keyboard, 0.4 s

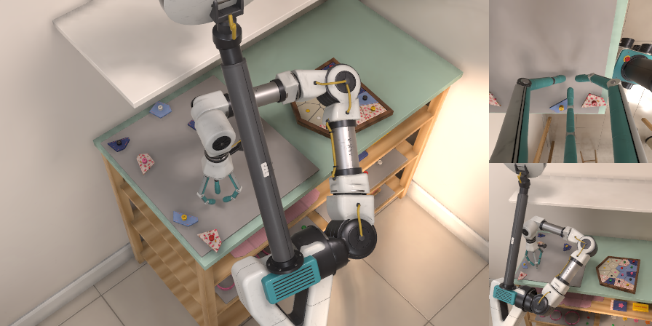R -68 1385 875, -1 100 2, 17 2 -98, 23, tips 0 -18 199, 15 9 199, -16 9 200. Base. Camera 1445, 0 81 58, 100 0 0

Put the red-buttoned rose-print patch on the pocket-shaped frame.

> a12 f9 s69 l1
